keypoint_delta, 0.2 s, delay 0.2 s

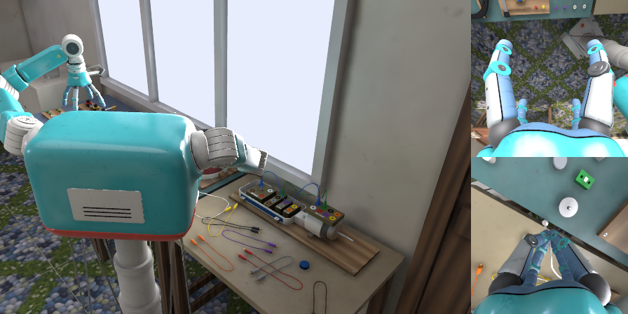R -185 982 1390, -17 98 5, 86 13 50, 0, tips 0 -6 125, 5 0 127, 0 6 124, -4 0 123. L -557 572 1367, 0 100 1, 100 0 -5, 126, tips 0 73 123, 73 0 123, 0 -73 123, -73 0 123. Base. Camera 1046, 1 50 87, 100 -2 0

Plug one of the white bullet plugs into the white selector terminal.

R501490500t500522485i469500478m500473481r524500483 L500500500 B500500500
